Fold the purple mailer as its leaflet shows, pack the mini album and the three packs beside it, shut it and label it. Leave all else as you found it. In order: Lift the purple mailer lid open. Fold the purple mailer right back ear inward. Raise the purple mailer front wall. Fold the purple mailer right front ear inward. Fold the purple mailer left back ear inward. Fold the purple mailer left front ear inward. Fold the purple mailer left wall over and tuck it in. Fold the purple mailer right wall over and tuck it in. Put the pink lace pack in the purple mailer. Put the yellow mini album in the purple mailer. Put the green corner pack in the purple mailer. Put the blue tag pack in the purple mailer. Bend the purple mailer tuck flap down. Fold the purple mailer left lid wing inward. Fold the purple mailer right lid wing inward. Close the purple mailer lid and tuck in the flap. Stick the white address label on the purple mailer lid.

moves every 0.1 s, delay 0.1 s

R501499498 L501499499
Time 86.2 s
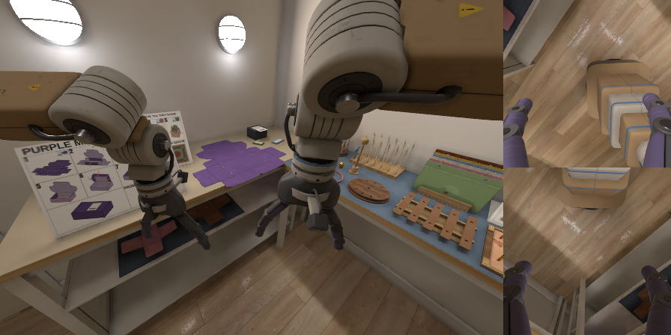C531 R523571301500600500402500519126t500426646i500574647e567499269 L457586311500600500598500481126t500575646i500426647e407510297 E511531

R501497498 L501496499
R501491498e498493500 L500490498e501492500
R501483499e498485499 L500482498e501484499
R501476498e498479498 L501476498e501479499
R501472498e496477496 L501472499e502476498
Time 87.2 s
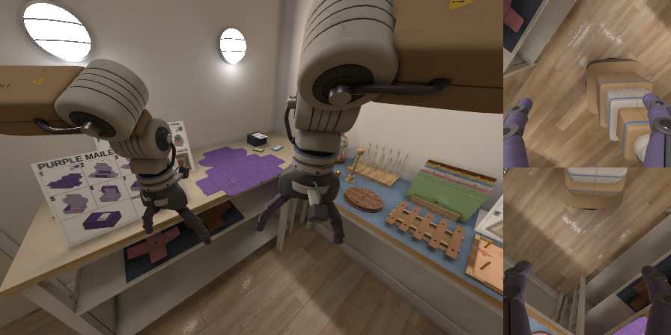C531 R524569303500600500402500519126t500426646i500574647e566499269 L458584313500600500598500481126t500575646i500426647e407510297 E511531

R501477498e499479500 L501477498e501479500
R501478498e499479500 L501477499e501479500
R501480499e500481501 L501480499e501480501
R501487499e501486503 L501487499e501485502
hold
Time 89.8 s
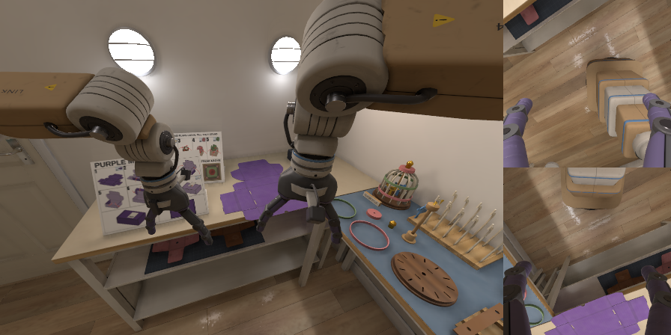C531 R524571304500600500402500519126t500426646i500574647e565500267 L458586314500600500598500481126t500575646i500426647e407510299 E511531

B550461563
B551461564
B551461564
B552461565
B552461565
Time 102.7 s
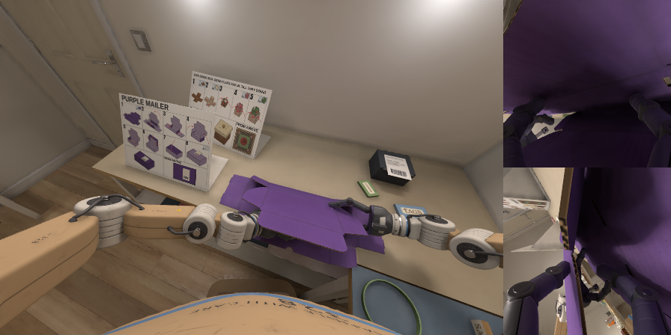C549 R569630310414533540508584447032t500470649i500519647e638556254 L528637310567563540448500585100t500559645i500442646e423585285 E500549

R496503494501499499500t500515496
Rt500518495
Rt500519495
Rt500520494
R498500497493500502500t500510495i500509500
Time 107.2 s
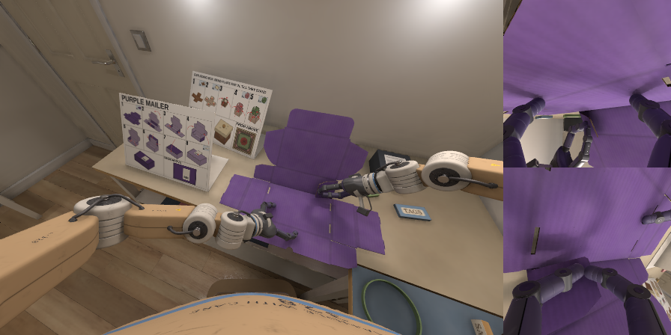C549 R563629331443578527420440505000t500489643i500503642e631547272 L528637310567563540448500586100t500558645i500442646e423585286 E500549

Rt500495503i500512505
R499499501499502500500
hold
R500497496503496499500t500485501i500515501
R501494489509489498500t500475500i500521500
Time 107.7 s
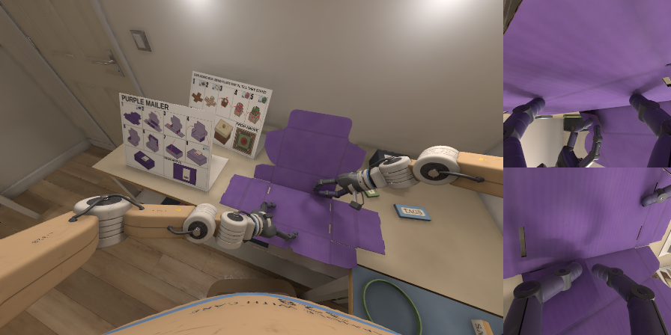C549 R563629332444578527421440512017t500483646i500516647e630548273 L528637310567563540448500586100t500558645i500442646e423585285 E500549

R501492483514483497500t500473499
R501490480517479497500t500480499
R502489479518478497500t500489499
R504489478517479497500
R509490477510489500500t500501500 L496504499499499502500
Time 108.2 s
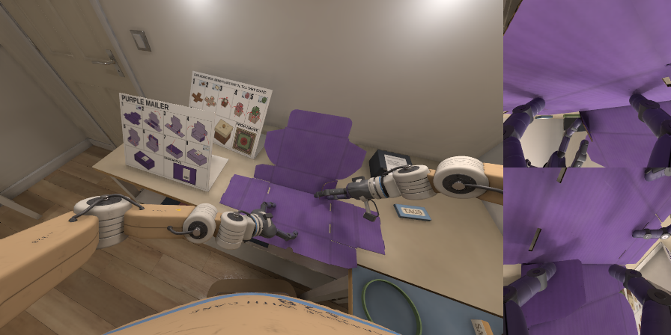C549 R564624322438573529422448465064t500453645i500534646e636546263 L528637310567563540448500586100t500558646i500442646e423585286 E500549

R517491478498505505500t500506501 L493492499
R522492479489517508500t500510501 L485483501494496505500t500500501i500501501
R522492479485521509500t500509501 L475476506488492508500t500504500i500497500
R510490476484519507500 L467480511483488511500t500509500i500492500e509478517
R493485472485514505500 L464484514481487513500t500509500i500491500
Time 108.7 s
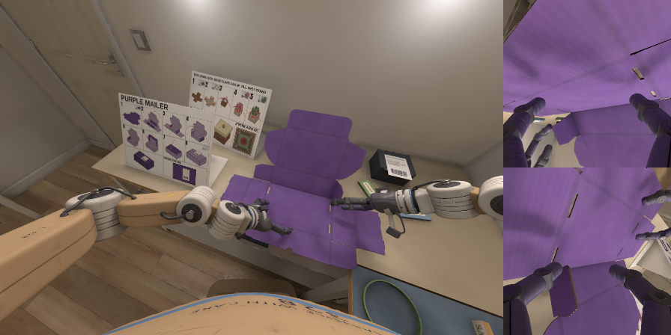C549 R572620310438572532424435499053t500464646i500534646e642543246 L517629313553577535437508577111t500564646i500437647e422580289 E500549

R480482472487509503500 L463487515480486514500e518465523
R476483474490505501500 L462488515480486514500e516456524
R480487482493502500500 L464488514481487514500e512452522
R490493491 L468489512482488513500e510454517
L476491509487491510500e508466511
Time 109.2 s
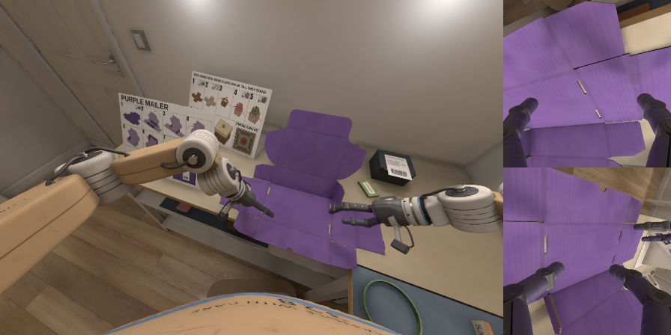C549 R564614301439575527425435513053t500465646i500534646e643542244 L500626319531593518420515559119t500568646i500433647e427560299 E500549

L487494504493495505500e506481506
hold
hold
R498499499
B498500495
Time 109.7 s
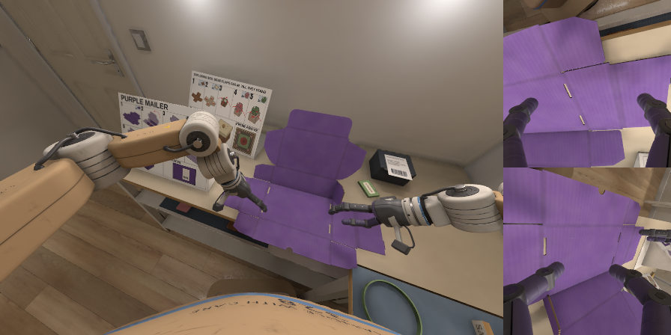C549 R564614301439575526426434513053t500465646i500534646e642542244 L497624320526596513417515554119t500568646i500433647e428556300 E500549

R499499499 B493502481
B486504463
B480506451
B478506447
B482505454
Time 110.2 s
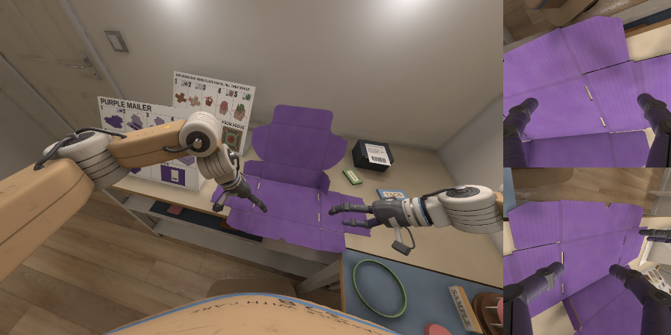C549 R564614300439575527426434513053t500465646i500534646e642542243 L497624320526596514417515554119t500568646i500433647e428556301 E500549

B489503472
B495501485
B499499483
B499496469
B498494453
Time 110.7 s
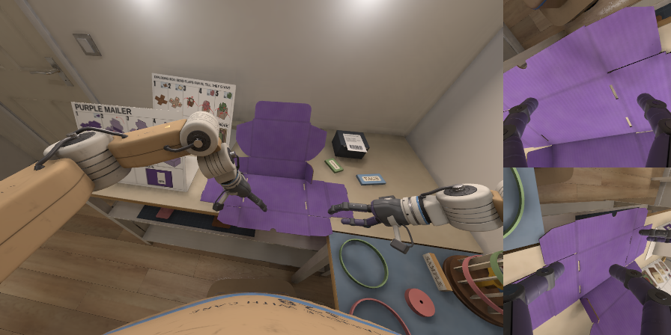C549 R565614301439575526425435513053t500465646i500534646e642542246 L497624320526596513417515554119t500568646i500433647e427555299 E500549

B497493441
B496492432
B496492430
B496492429
B497493437
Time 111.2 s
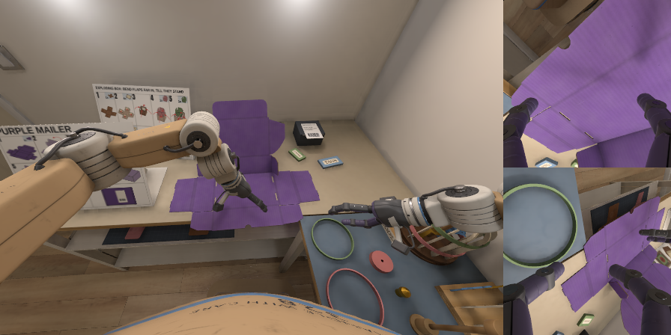C549 R564614301439575526426434513053t500465646i500534646e642542244 L497624320526596513417515554119t500568646i500433647e428556301 E500549

B497493445
B498495461
B499497478
R498498499500500500500
hold
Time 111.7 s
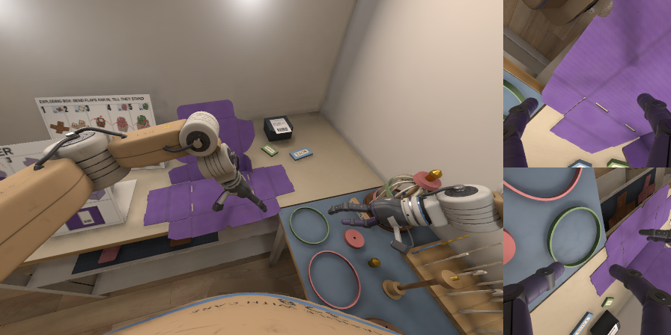C549 R564614301439574526426434513053t500465646i500534646e642542244 L497624320526596513417515554119t500568646i500433647e427556301 E500549

R499499499
hold
hold
hold
hold
R485501500499502500500 L492500503499495501500e499495501
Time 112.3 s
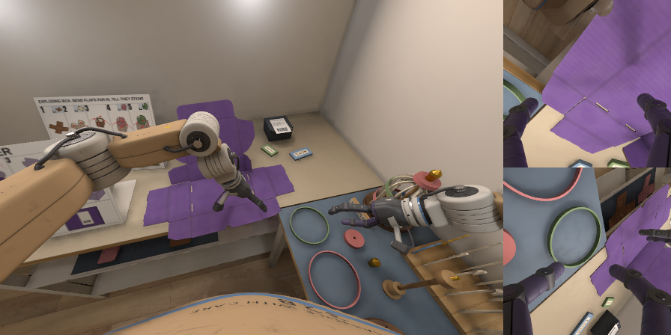C549 R564614301439574527426434513053t500465646i500534646e642542244 L497624320526596513417515554119t500568646i500433647e428556301 E500549

R469505501499505501500 L485502507497490502500e496490502
R456508503498507501500 L478504512496486503500e496485503
R450509503498509501500 L474505514495483504500e496483503
R448509503498510501500 L473504515495481505500e499480503
R448509502498509502500 L473504514494481504500e501483503
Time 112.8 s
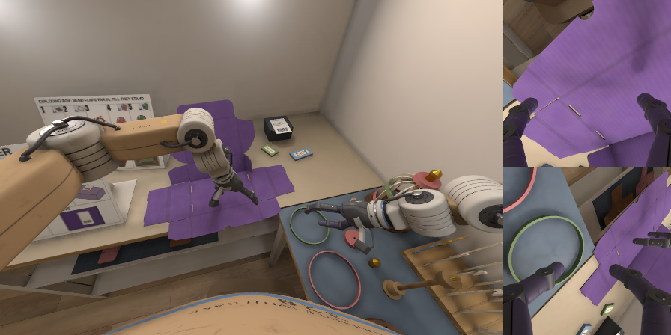C549 R541619303441575532430434526053t500465646i500534646e635548264 L485627327516598511404512527119t500568646i500433647e426548302 E500549

R447509503498509502500 L473504515494481504500e501484502
R446509503498510501500 L472505515495481505500e503488501
R446509503498510501500 L473505515495482505500e505490500
R447509503498509502500 L473505515495482505500e509491501
R449511503498509502500 L473505515495482504500e510493502
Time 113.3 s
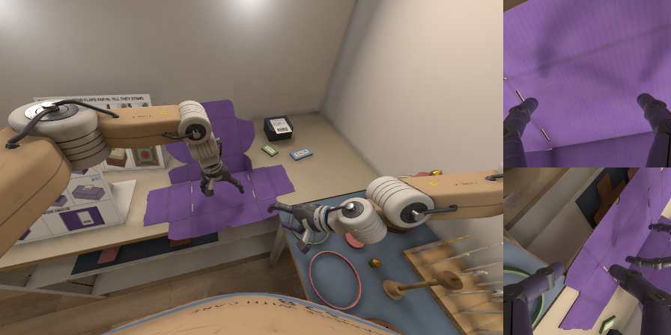C549 R514625305445574537437433540053t500465646i500534646e610557288 L471631335505600505400505493119t500568646i500433647e427542302 E500549

R455514502499508501500 L475504514495483504500e511498500
R466520502499505501500 L480506510496486504500
R479525502500503500500 L487508506498491503500
R489523507 L494511502
R493516513 L498512500500499501500
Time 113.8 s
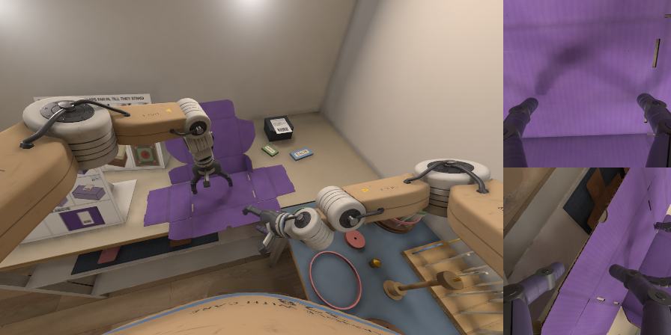C549 R501635307447575541441433545053t500465646i500534646e593568293 L464635339500600500403500475119t500568646i500433647e431543302 E500549

R494508519 L499513499
R495499520 L499511499
R496486515500499500500e496486508 L499511498
R497474509500498500500e499479510
R497467512500495500500t500503500e501474510
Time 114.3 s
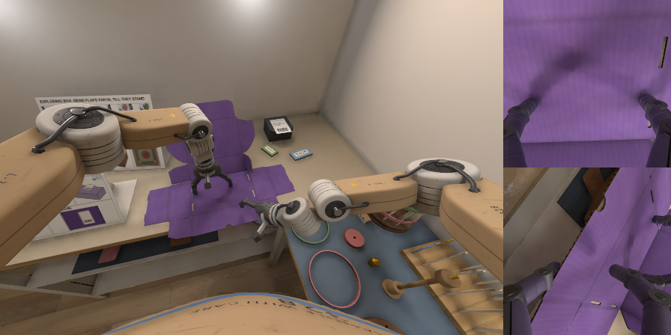C549 R498633315446574540440433544056t500461646i500534646e591564296 L463637341500600501403500474120t500569646i500433646e432545303 E500549

R495466516500490500500t500505500e502471509
R492470523500486500500t500506500
R490476528500483500500t500507499
R490484531501481500500t500507499
R490492531501481500500t500508499 L499511497500501500500t500498501
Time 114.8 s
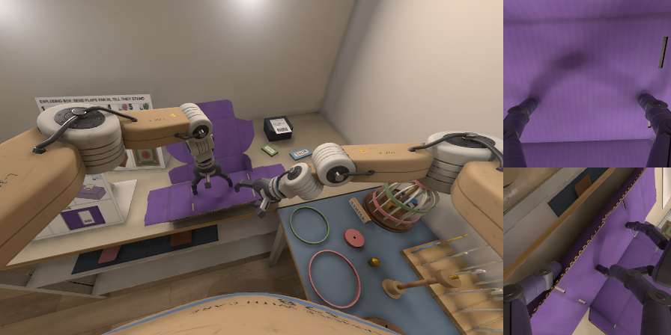C549 R494621327438575523430434526054t500463646i500534646e590553300 L463637341500600501404500474120t500569646i500433646e432545303 E500549

R490499529501481500500
R491505524501482500500t500506500
R493509521501483501500t500506500
R494510518501485501500
R496507511501491500500 Lt500497501
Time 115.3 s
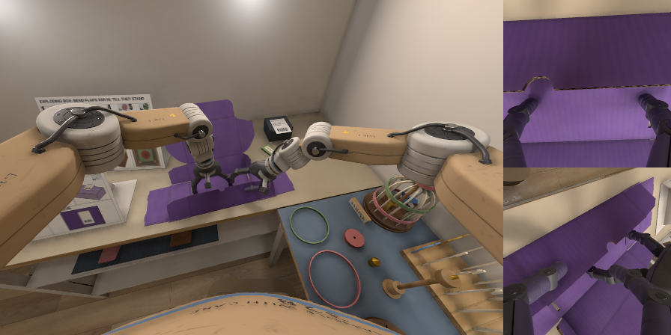C549 R491624336434575504426433508047t500470645i500534646e580552302 L463637341500600501404500473120t500569646i500433646e432545303 E500549

Rt500499501 L499511496499501500500
Rt500497501
Rt500496501 Lt500496501
R497500503t500491502i500504500
R499494498502506501500t500489502
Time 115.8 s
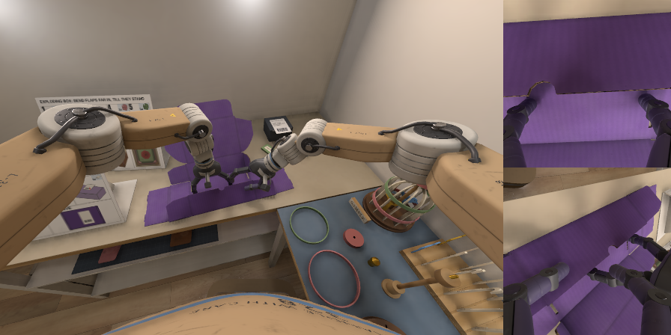C549 R491624337434575503425434506048t500470645i500535646e578551302 L463637342500600501404500473121t500569645i500431646e432545303 E500549

R502488492502513501500t500489502i500503500 Lt500496502
R506487485502517501500t500489501e527499496 Lt500496502i500502501
R508489479501517501500 Li500503502
R509495474501518500500t500495500 Lt500495502
R511502474500515500500t500498500
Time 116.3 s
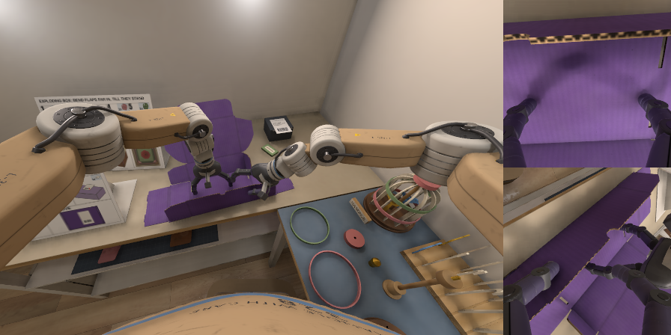C549 R494619329437575522429434525063t500457647i500537646e589551300 L463637341500600501404500473121t500569646i500431646e432545303 E500549

R519505483500504501500t500501500
R528506494500492500500t500504499
R532505502500484500500t500505499 Li500504502
R531504505500482500500
R528503509500482500500 Li500504501
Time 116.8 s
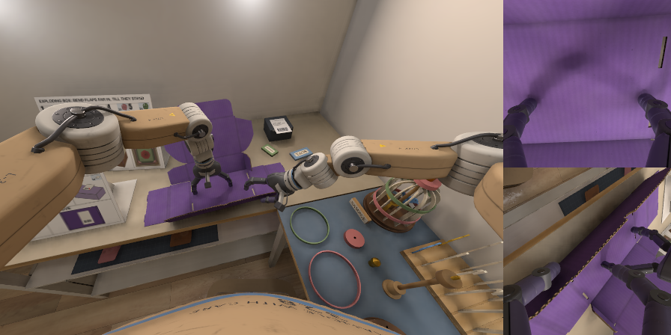C549 R508622326435574515427433516059t500461646i500537646e602552295 L463636341500600501404500473121t500569646i500432647e432545303 E500549

R523501513500483500500t500504500i500497500 Lt500494502
R510496520500488500500t500506500i500490499 Lt500495501i500505501
R495492525500494500500t500503500i500497500e478489512 Lt500492502i500511503
R482493526500495499500t500506499i500490498 Li500510503
R477498524500492499500t500500501i500497500 Lt500494501i500508502
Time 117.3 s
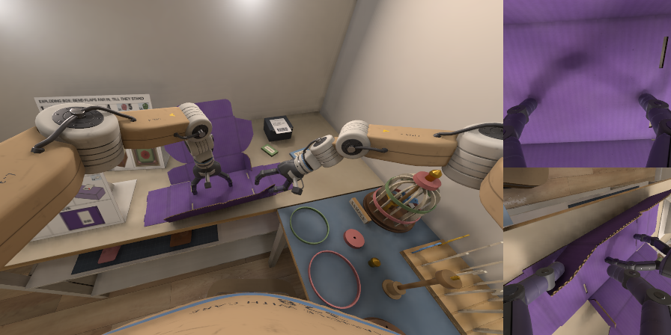C549 R510621336433574502426433502049t500465646i500531646e595548298 L463637341500600501404500473121t500569646i500432646e432545303 E500549

R472503517500488499500t500506499i500492499 Lt500495501i500506502
R469506508500485499500t500505499 Lt500496501i500505501
R468507497501485497500t500507499i500494499 Li500504502
R470507488502487496500t500505500i500495500 Lt500496501i500503501
R475507481502490496500t500505500i500495500 Lt500497501
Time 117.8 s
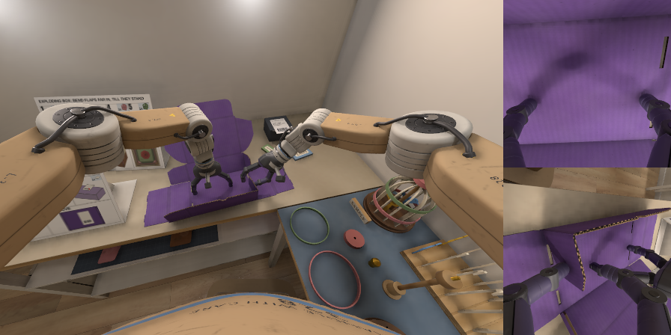C549 R496624338437576486425435484033t500472645i500522645e570548302 L464637341500600501404500473121t500570645i500432646e432545302 E500549

R481507478501493496500t500504500i500496500 Li500503501
R486507477501497497500t500505499i500495499 Li500502502
R489506478501499497500t500500501i500505502
R494503485
R498500494t500498502 Li500502501
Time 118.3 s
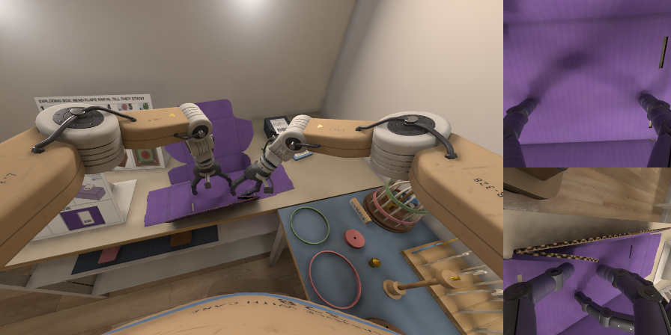C549 R489628328442580483423440478031t500475646i500523647e567548302 L464637341500600501404500473121t500569645i500432646e432545303 E500549

Rt500499501
R501499501t500498501i500502500
R506495509500501502500
R512490518499502503500t500494500i500505500 Lt500498501
R521487522499505504500t500493500i500505500
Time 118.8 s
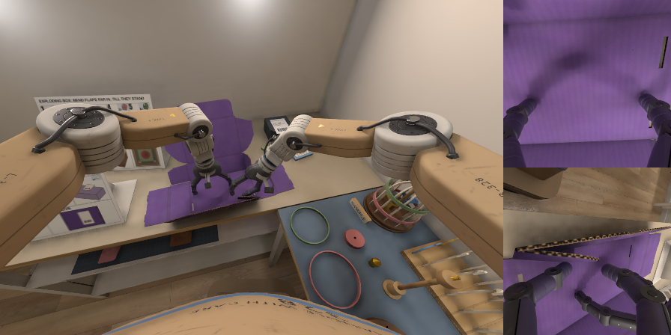C549 R492626332440578484424438479036t500473647i500526647e568548302 L464637341500600501404500473122t500569645i500431646e433545303 E500549

R527486520499508504500
R536484512499511504500t500487500i500514500
R543481503499512503500t500487500i500515500e556491494 L500509495
R544477489500511501500t500490499 L500500496499500500500t500499501i500501501
R539474479501507498500 L501492493499498500500t500501501i500499501
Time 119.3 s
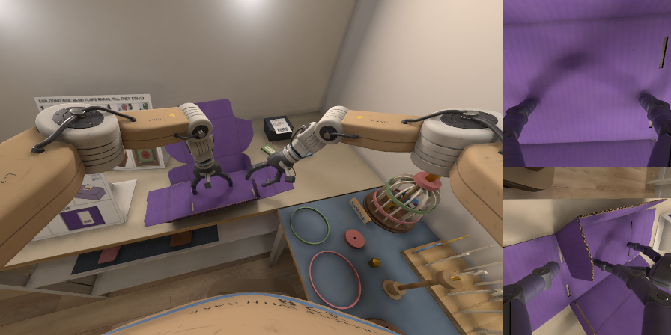C549 R510618336434575494425434493068t500456647i500541647e592544300 L463637340500600500404500473122t500569645i500431646e432545302 E500549

R532470475503500493500 L507491482t500502501i500498501
R523470476506492488500 L513493469e491492500
R508474482509485484500 L516498462e494494500
R497480489509481482500 L514499464e497499500
R492484493509480482500 L511500469e498498499
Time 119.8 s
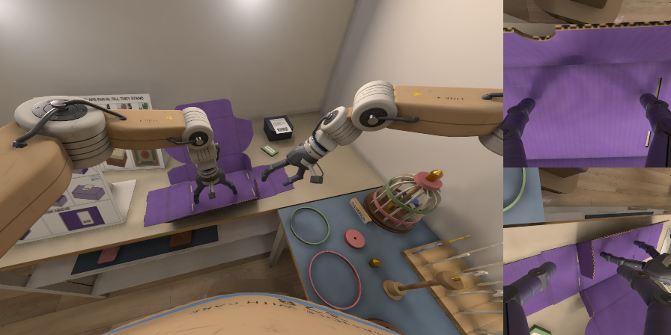C549 R520605327451587497416452474071t500455646i500544647e597528297 L470634327500600500404500471126t500571646i500429647e428542302 E500549

R492487495508482484500 L508500473e501495500
R495491496505488489500 L506499475e500497500
L506499475
L506499475
L506499476500501500500
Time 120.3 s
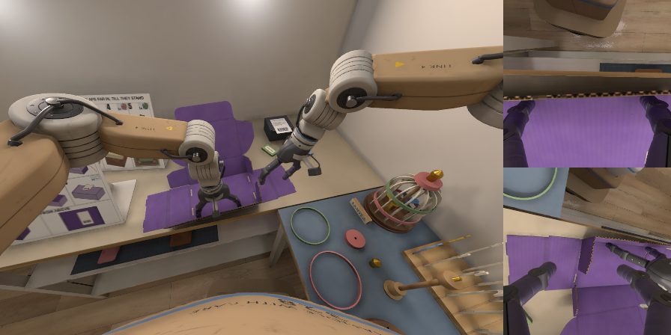C549 R519601325466594496416468457071t500455646i500544647e587520298 L474635314500600500404500471126t500571646i500429647e428541302 E500549

L505499475
L504499478t500494500i500506500
L499497493t500487500i500512500
L493495511i500511500
L487492528t500492500i500511500
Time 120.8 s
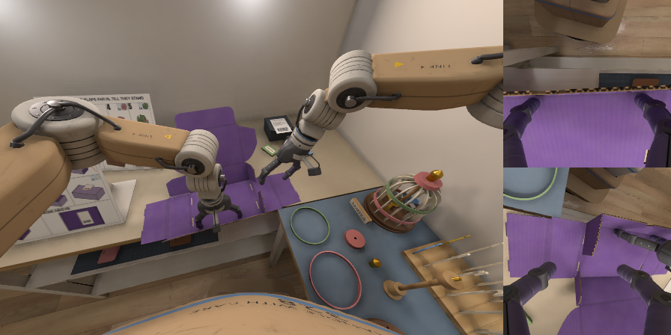C549 R519601325466594496416468457071t500455646i500544647e587520299 L473633310500600500404500472102t500559646i500441647e427541302 E500549

L483490537t500495500i500511500e492488499
L482483537t500496500i500511500e494483499
L482474531t500495500i500511500e494476500
L484462517500502500500t500493500i500511500e492467497
L486454504500506500500t500492500i500511500e489462494
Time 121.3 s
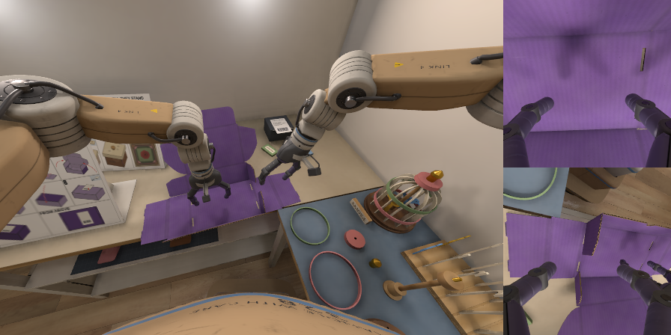C549 R519602325466594496416468457071t500455646i500544647e587520298 L466623325500600500404500473080t500552646i500455647e423531301 E500549

L484458496500515500500t500492500i500505500e486463492
L480469494500524500500t500492500i500504500e485470491
L478478494500527500500t500493500e484477491
L481486494500524501500t500502500i500504500
L488491497500516501500t500493499i500517497
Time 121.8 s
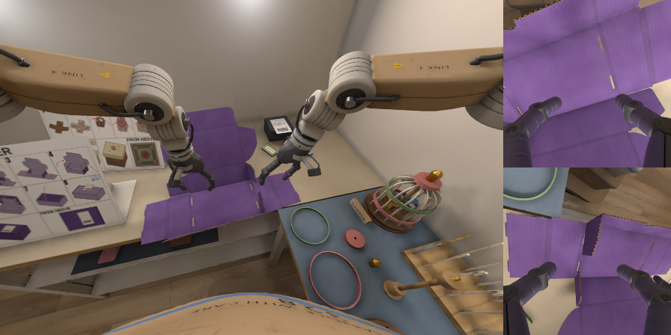C549 R519602325466594496416468457071t500455646i500544647e587520299 L456609323501600501401501510063t500541646i500462647e414516297 E500549

L496496498t500496499i500505499
Lt500487498i500513497
Lt500500501i500491501
Lt500502500
Lt500505501
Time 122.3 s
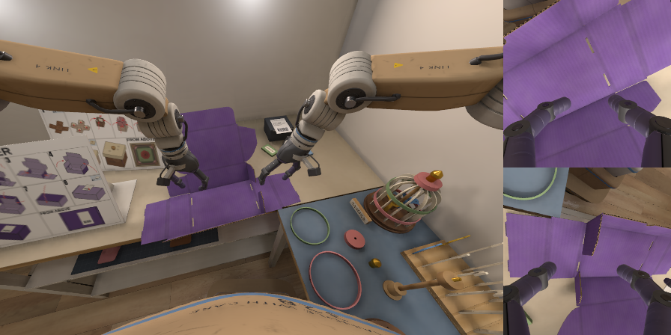C549 R519602325466594496416468457071t500455646i500544647e587520298 L455608323500600500401500516052t500536646i500467646e413515296 E500549

R500498498 Lt500502500
R500498497 L501499498
hold
hold
hold
B499500504
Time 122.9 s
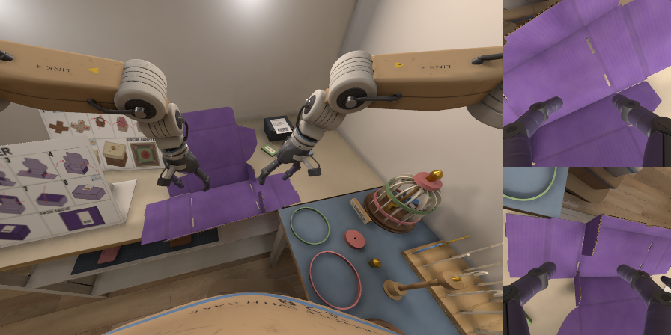C549 R519602325466594496416468457071t500455646i500544647e587520298 L455608322500600500401500516058t500538646i500463646e413515296 E500549

B498501517
B496502536
B494503552
B493503561
R499498498 B493503562
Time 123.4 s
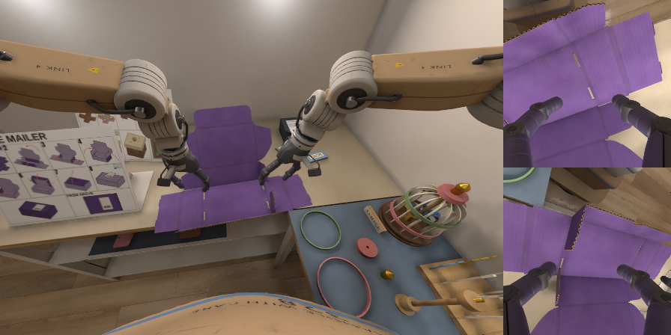C549 R519601325466594496416468457071t500455646i500544647e589520297 L455608322500600500401500516058t500538646i500463646e415515299 E500549

B493503559
B494503547
B496502531
hold
hold
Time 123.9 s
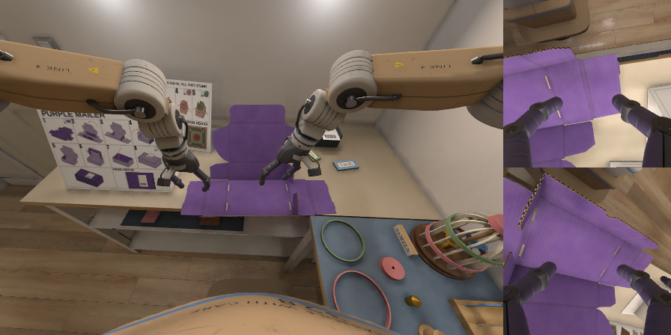C549 R519601325467594496416468457071t500455646i500544647e587520299 L455608323500600500401500516058t500538646i500463646e414516297 E500549

hold
hold
hold
R500503503505495497500 L501502506502504498500
R500508508509491494500 L502505516505508495500
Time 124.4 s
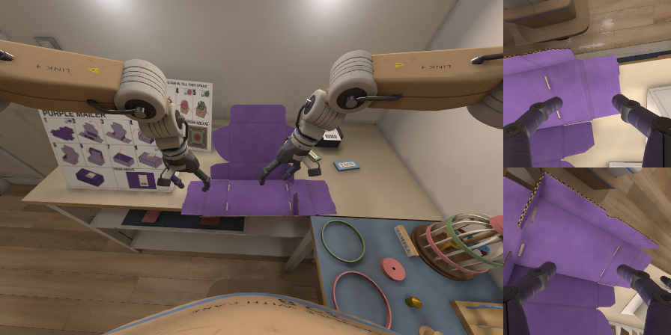C549 R519602326468595497416470454071t500455646i500544647e586520299 L456608324501600501402501518058t500538646i500463646e413516296 E500549

R499511511511488492500 L503509525507512492500
R498512511512488491500 L503511529508515490500
R499513511512488491500 L504512532509516490500
R500516510511489492500 L505511532510516489500
R500527507509490494500 L505512533510516489500
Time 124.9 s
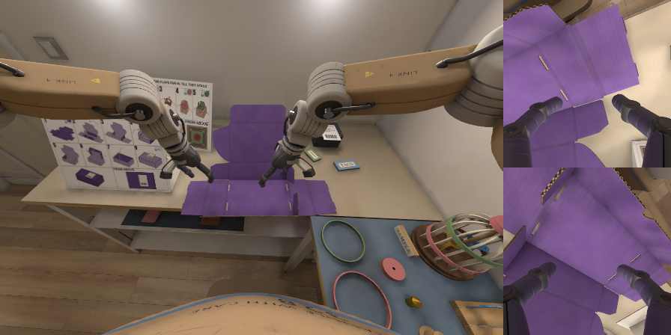C549 R519611333482598512427495432071t500455646i500544647e576519300 L458615341521597513412513545058t500538646i500463646e408523297 E500549

R500537504507493496500 L504512532510516490500
R501544502 L504516531509515490500
R501545500 L505520529508512491500
R501538499501500500500e492526503 L503526523506508494500
R501527498 L502528516504504497500e516525507
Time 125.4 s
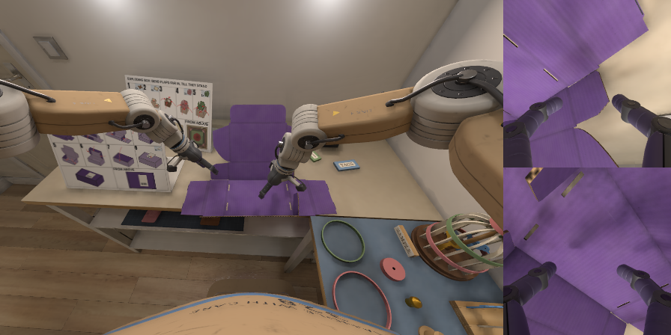C549 R519631334484597515430500429071t500455646i500544647e571532302 L460624355537591517425518564058t500538646i500463646e409534298 E500549

R501521498 L502526511e517522505
R501517499 L503520507
R501512498 L511512500500500500500
Ri500501501 L519500497t500495500i500505500
L521494492502502499500
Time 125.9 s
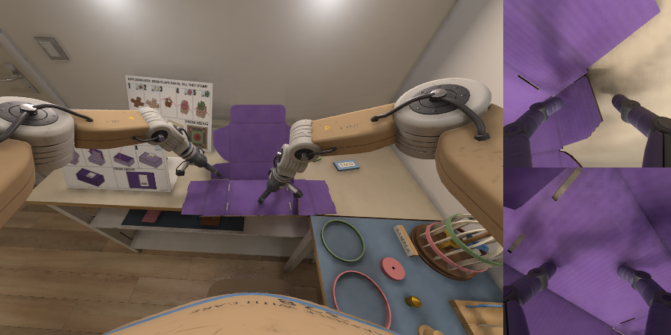C549 R518636335483597516430500428071t500455645i500543645e571536303 L464633359538591518427518565057t500537646i500464646e416542301 E500549

L517490487504504497500t500495500i500505500
Rt500499501i500501502 L508486479507507494500t500495500i500505500
L501484473509510491500t500499500i500505500
L501486470512513487500t500501500i500505500
Rt500498501 L506489470512515484500i500510500
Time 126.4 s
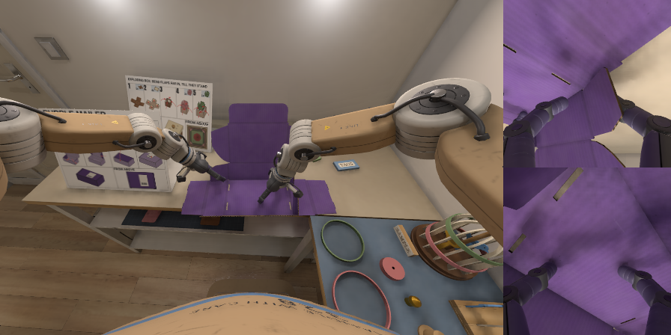C549 R518636335483597516430500428071t500456646i500544645e570536303 L469627347555580524441516579045t500534646i500472647e400540296 E500549

Ri500501503 L514493475507513482500t500495499i500504499
L522494482499508483500t500486497i500512496e492515494
Rt500499501i500502503 L527497491489501488500t500479495i500520492e510510504
L528499500481494494500t500476492i500527488
L526500506477488499500t500485495i500518493
